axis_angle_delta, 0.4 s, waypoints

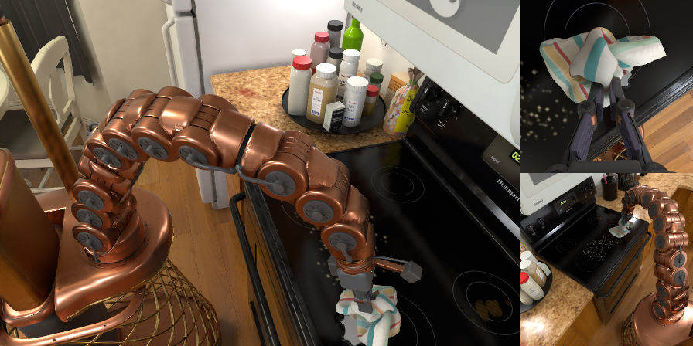R 553 -400 1025, 26 -21 -94, -62 -78 0, 6. Camera 259 -674 1692, 20 70 -69, 96 -27 0

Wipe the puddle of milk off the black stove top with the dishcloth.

position: 0.5 -0.5 -5.8; rotation: -0.66 -0.74 0.12 0.4; gripper: 0.6
